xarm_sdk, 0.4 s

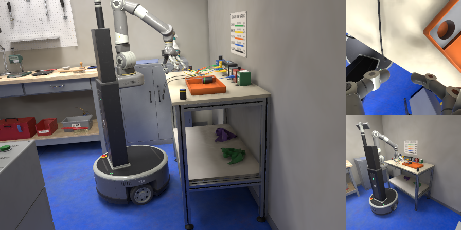R 326 -201 951, -7 -17 -98, 32 -94 14, 42, tips 0 -40 165, 30 124 157, 0 25 160, -30 122 159. Base. Camera -406 -2128 1274, 33 89 -30, 93 -37 -8
arm.set_servo_cartesian([325.6, -200.8, 951.3, 171.9, 7.1, 17.8])
arm.set_gripper_position(235)
arm.move_thumb(0.0, -40.2, 165.4)
arm.move_index(30.3, 124.4, 156.7)
arm.move_middle(0.0, 25.1, 160.0)
arm.move_ring(-30.3, 122.2, 159.3)
base.move(0.0, 0.0, 0.0)

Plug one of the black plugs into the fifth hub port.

arm.set_servo_cartesian([339.6, -145.8, 918.2, 172.2, 6.0, 11.8])
arm.set_gripper_position(148)
arm.move_thumb(0.0, -27.3, 157.9)
arm.move_index(30.3, 124.5, 156.6)
arm.move_middle(0.0, 21.9, 160.2)
arm.move_ring(-30.3, 125.0, 156.6)
base.move(-0.1, 0.0, 0.0)
